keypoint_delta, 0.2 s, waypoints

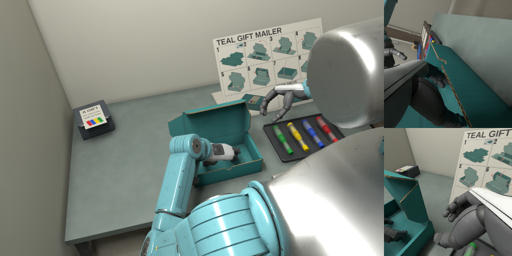R 197 696 817, -58 71 -39, -50 6 87, 36, tips 15 21 124, 22 72 125, 4 72 125. L 30 799 719, -7 88 47, -98 4 -22, 72, tips 13 -3 124, 20 -89 125, 4 -90 125. Base. Camera 1666, -5 67 74, 100 7 0

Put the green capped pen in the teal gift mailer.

R497496500527515499510508498t500500500i500500500m500500500 L498476496519499503477501494t503483500i501512500m500508500 B500500500
